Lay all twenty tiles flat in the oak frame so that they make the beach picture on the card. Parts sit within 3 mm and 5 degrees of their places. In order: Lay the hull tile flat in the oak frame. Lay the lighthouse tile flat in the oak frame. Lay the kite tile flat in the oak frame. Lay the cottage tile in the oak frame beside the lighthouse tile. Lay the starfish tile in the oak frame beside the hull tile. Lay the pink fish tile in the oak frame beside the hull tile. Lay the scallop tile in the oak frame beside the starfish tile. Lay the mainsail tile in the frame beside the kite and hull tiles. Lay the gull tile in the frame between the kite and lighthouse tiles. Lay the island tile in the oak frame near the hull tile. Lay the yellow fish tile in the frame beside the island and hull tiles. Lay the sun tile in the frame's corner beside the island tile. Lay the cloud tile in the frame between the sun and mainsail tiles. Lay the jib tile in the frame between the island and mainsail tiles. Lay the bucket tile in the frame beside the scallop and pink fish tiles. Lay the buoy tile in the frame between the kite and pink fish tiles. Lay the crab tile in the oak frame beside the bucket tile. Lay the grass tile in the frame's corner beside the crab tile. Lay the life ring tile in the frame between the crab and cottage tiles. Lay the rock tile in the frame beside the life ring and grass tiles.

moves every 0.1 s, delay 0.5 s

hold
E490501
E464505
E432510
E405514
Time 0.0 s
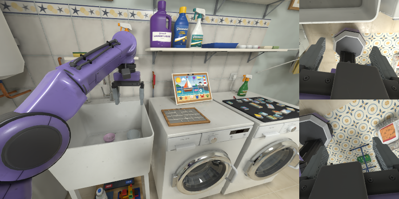C524 R640551275500600500600500498094e561522265 L478551351500600500600500498094e450533281 E501524

E396515
E409513
E440508
hold
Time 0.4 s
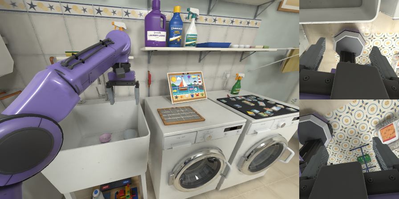C525 R636551285500600500600500505094e558522270 L469550349500600500600500505094e446532277 E497524

hold
hold
hold
hold
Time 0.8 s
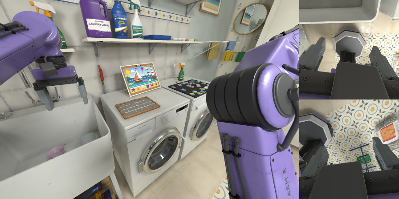C528 R602549335500600500590500544094e536520290 L423549328500600500590500544094e430531253 E474527

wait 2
R500497500 L500497500e500497500
R500493500e500493500 L500493500e500493500
R500487500e500487500 L500487500e500487500
R500481499e500481500 L500481500e500481500
R500474499e501475500 L500474500e500477501
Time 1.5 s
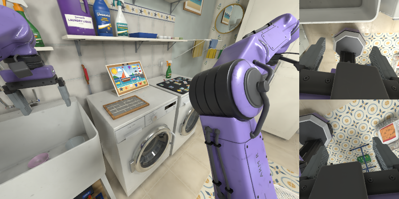C528 R594549341500600500587500550094e531520292 L416549323500600500587500550094e429531248 E470528

R500468500e502471499 L500468500e500476504
R500465500e503469498 L500465500e501477507
R500467500e502469499 L500466500e501475505
R500467500e502470499 L500467500e501474504
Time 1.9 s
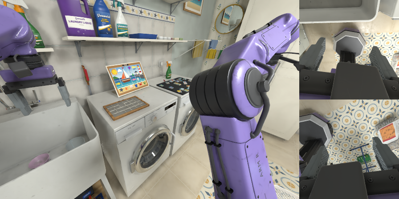C528 R594549341500600500587500550094e532520292 L416549323500600500587500550094e429531248 E470528

R500469500e501470499 L500469500e500473502
R500471500e500471500 L500471500e500471500
R500471500e499471500 L500471500e500471500
R500471500e499471500 L499471500e500471500
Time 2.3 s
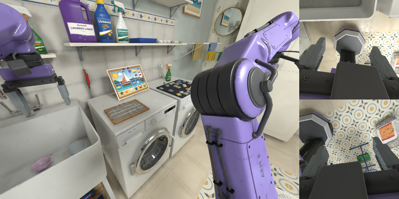C528 R594548341500600500587500550094e532520292 L416548323500600500587500550094e429532249 E470528

R500471500e499471500 L500471500e500470499
R500471500e500471500 L500471500e500470500
R499470500e500471500 L500470500e500471500
R500471500e499471500 L500471500e500470499
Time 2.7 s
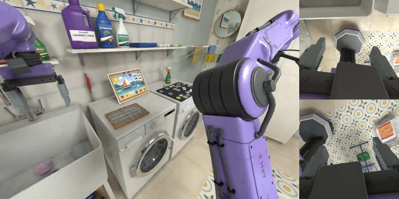C528 R594547341500600500587500550094e533519291 L416547323500600500587500550094e429533250 E470528

R500471500e499471500 L500471500e500470499
R500471500e499471500 L500471500e500469499
R500470499e500470500 L500469499e500471500
R500470499e500471500 L500470500e500471500
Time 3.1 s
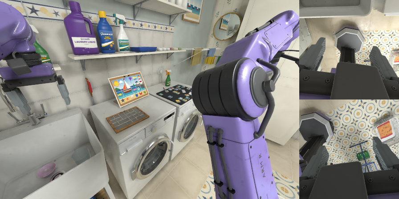C528 R594548341500600500587500550094e532521291 L416547323500600500587500550094e429534250 E470528

R500470499e500471500 L500471500e500471500
R500471500e500471500 L500472500e500470499
R500471500e500471500 L500471500e500471500
R500471500e500471500 L500471500e500470499
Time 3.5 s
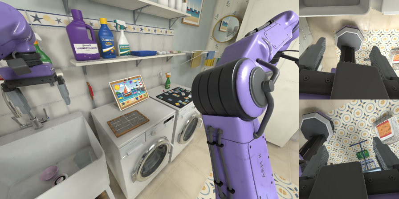C528 R594548342500600500587500550094e532521292 L416547323500600500587500550094e429534250 E470528

R500473500e499471500 L500472500e499469498
R500476500e497472502 L499476500e499465494
R500482500e496478502 L499482500e499470494
R499488500e497485501 L499488500e500480495
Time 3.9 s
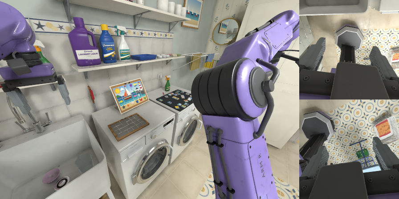C528 R594548341500600500587500550094e532521292 L416547323500600500587500550094e429534250 E470528

hold
R500497500
hold
hold
